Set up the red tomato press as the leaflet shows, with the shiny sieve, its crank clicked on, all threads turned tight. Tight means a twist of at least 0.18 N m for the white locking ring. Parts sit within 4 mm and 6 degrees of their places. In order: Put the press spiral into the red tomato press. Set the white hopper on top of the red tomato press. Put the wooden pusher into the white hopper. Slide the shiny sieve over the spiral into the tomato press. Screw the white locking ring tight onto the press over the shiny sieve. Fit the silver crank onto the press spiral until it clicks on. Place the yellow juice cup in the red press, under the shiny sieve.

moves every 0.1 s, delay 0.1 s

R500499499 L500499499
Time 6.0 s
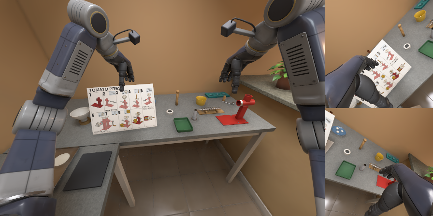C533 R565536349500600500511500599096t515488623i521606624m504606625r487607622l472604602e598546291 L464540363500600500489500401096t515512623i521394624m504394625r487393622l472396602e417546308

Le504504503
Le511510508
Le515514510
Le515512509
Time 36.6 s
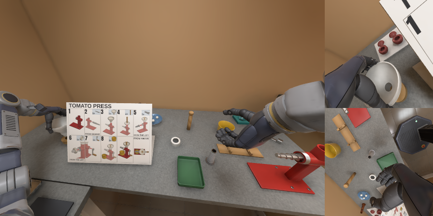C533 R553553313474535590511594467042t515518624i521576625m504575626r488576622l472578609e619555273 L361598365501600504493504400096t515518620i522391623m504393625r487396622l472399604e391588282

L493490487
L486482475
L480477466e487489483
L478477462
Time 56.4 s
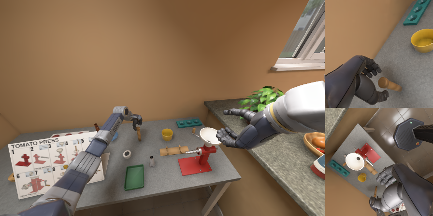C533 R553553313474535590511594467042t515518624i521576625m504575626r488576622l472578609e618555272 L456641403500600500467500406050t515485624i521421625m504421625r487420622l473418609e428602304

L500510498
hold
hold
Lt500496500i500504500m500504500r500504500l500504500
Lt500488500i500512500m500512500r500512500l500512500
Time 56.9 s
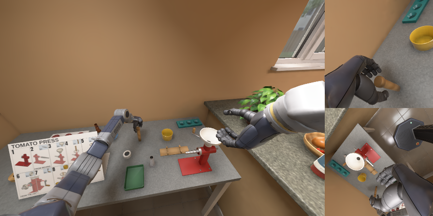C533 R553553313474535590511594467042t515518624i521576625m504575626r488576622l472578609e618555272 L456644403500600500467500406049t515485624i521421625m504421625r487420622l473418609e429603304

Li500512500m500512500r500512500l500512500
Lt500489500i500513500m500512500r500512500l500511500
Lt500491500i500506500m500505500r500506500l500505500
Lt500501500r500506500l500505500
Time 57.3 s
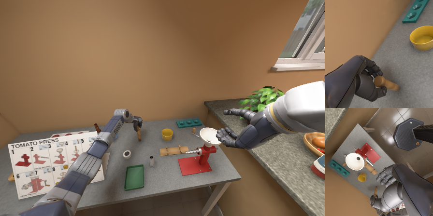C533 R553553313474535590511594467042t515518624i521576625m504575626r488576622l472578609e618555272 L456644403500600500467500406025t515474625i521435626m504434626r487435622l473432609e429603304

Lt500493498i500504499m500502499r500505500l500505500
Lt501485495i499508497m500504498
Lt502478493i499511496m500505498
Lm500506497
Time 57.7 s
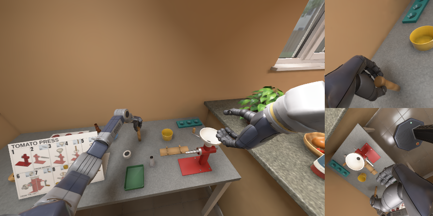C533 R553553313474535590511594467042t515518624i521576625m504575626r488576622l472578609e618555272 L456644403500600500467500406022t515472624i521436626m504434626r487440622l473437609e429603304

L500498498t502480494i499514496m500508497r500502500l500502500
L500491498
L500484499
L500481499
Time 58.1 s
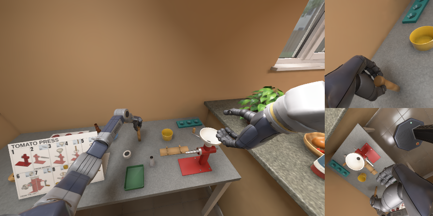C533 R553553313474535590511594467042t515518624i521576625m504575626r488576622l472578609e618555272 L456642403500600500467500406022t515472624i521436626m503434625r487442622l473439609e428602304

L500483498
L500489499
hold
hold
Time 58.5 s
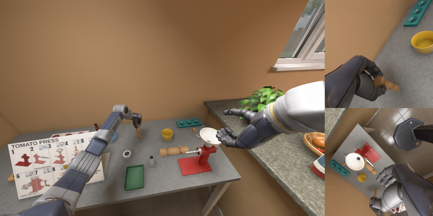C533 R553553313474535590511594467042t515518624i521576625m504575626r488576622l472578609e618555272 L456636403500600500467500406022t515472624i521436626m503435625r487442622l473440609e428600305

hold
R502500506499505503500
R505499514497510507500e502497496
R506499519496513509500e502496496
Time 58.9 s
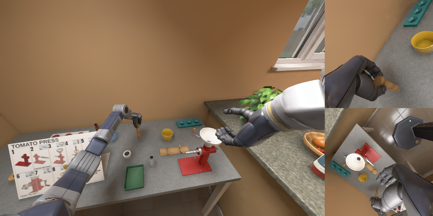C533 R554553316479536591504593464042t515518624i521576625m504575626r488576622l472578609e619555272 L456637403500600500467500406022t515472624i521436626m503435625r487442622l473440609e428600305

R507499521496515509500e498496501
R507499521496516510500
R506499522496515510500 L501497498t501480494i500513496
R506499522495515510500 L511485493500502500500
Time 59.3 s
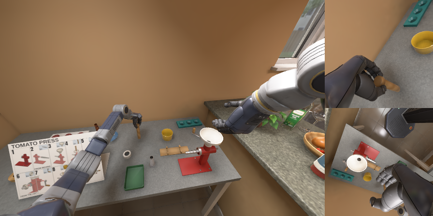C533 R557553326494540591481590460042t515518624i521576625m504575626r488576622l472578609e618554273 L456636403500600500467500406022t515472624i521436626m503435625r487442622l473440609e428600305

R507499522496515509500 L522473488500504500500
R507499521496515509500 L529464485500505500500e501491505
R508498521496515510500 L532461484500505500500e502488507
R508498521496515510500 L533459483500506500500
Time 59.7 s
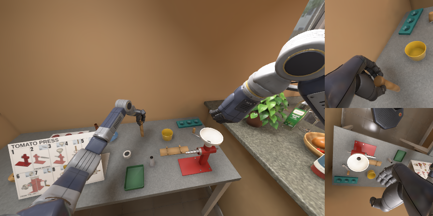C533 R561553336509547588459582460042t515518624i521576625m504575626r488576622l472578609e615553276 L467622397500600500461500408022t515472624i521436626m503434625r487442622l473440609e428598306

R507498520496515510500 L534459483500506500500
R507499518496515509500e495497506 L533459484500506499500
R507499516496515509500e496495504 L533459484500506499500
R508498513496516510500e498491500 L533459483500506500500
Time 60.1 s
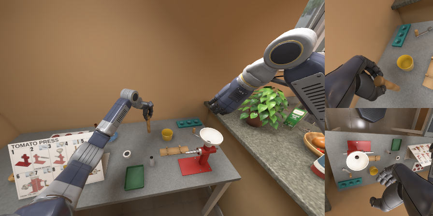C533 R565554346522556580437571468042t515518624i521576625m504575626r488576622l472578609e613552278 L484603390501600501452501412022t515472624i521436626m503434625r487442622l473440609e432591310

R508498510496516510500 L534460483499506500500
R510498507496515509500 L534460483499506500500
R509498506496515510500 L534460483500505499500
R509498503496515510500 L536463482500505499500
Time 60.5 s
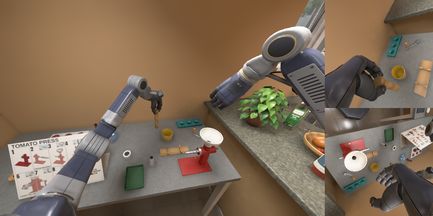C533 R569553349530564571423560479042t515518624i521576625m504575626r488576622l472578609e612550279 L497588384501600500446501416022t515472624i521436626m503434625r487442622l473440609e439581315

R509498501496515509500 L538467481500506500500
R510499498496515509500 L541470480500507500500e524475506
R511499495496515510500 L543474478500507500500
R511498492496515510500 L544479478500506499500
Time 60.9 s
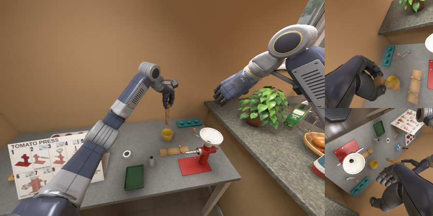C533 R575553348535574557411545496042t515518624i521576625m504575626r488576622l472578609e613551278 L518574374501600500437500423022t515472624i521436626m503434625r487442622l473440609e450571318

R511498490496515509500 L546483477500506499500
R511499488496515509500 L547488477500506500500
R511499486495515510500 L547492477501506500500
R512498483495515510500 L548496477501506499500
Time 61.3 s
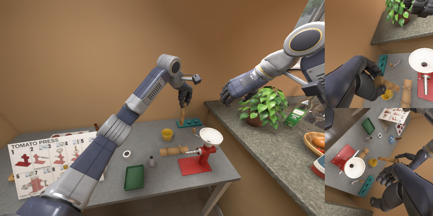C533 R579553343535582545407534512042t515518624i521576625m504575626r488576622l472578609e616553275 L536570366501600500431501428022t515472624i521436626m503434625r487442622l473440609e464566317

R512498481496515509500 L548497476500506499500
R512498480496515509500 L548499476500505499500e531489491
R512498479495516510500e511503482 L546500476500505499500
R512498479495516510500e511501481 L543505478500505499500
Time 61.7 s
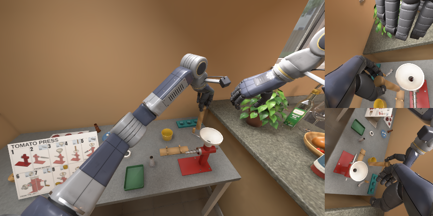C533 R585553335532590531408521532042t515518624i521576625m504575626r488576622l472578609e620555268 L557569356502600499425501434022t515472624i521436626m503434625r487442622l473440609e477562313

R512499479495515509500e511501479 L537511481501505500500
R512499479495515509500e511498475 L522522488
R512498480496515509500e511495471 L508530495500501499500
R511498480496515510500e510495470 L500533498
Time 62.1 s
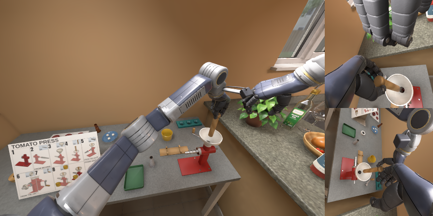C532 R591553325523596517417510554042t515518624i521576625m504575626r488576622l472578609e625554257 L568580351502600499422501437022t515472624i521436626m503434625r487442622l473440609e483566311

R511499480495515510500e509495467 L498532499
R513499479495515510500e507494467 L498532499
R514499478495515509500e505497471 L499532498
R514499478496515509500e504502475 L499531498
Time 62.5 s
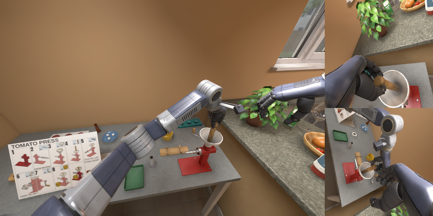C533 R597553317513599507428504570042t515518624i521576625m504575626r488576622l472578609e628552243 L569593351502600499422501438022t515472624i521436626m503434625r487442622l473440609e480575311

R513499479496515509500 L498529499
R511499482496513508500 L498521499
R507499486497510507500 L498512499
R503499491498505504500 L498504499
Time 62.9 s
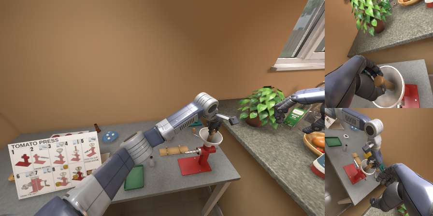C532 R602553309500600500444500583042t515518624i521576625m504575626r488576622l472578609e629554235 L568603352502600499422501437022t515472624i521436626m503434625r487442622l473440609e478582311

hold
hold
hold
hold
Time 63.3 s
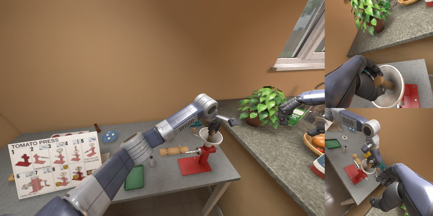C532 R602553308500600500444500583042t515518624i521576625m504575626r488576622l472578609e629554234 L568603352502600499422501437022t515472624i521436626m503434625r487442622l473440609e478582311

hold
L498499499
R498499499 L497499499
Lt502480494i499514496m501508498
hold
R498499498
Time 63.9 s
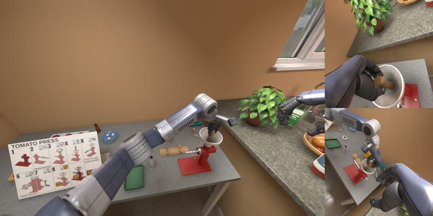C532 R602553308500600500444500583042t515518624i521576625m504575626r488576622l472578609e629554234 L568603352502600500422502437022t515472624i521436626m504435626r487442622l473440609e478582311

Lt502485496i499510497m501506498
Lt500495499i500503499m500502499
Lt500501500i500499500m500499500r500499500l500499500
Lt500502500i500498500m500498500r500497500l500497500
Lt500503500i500497500m500497500r500496500l500496500
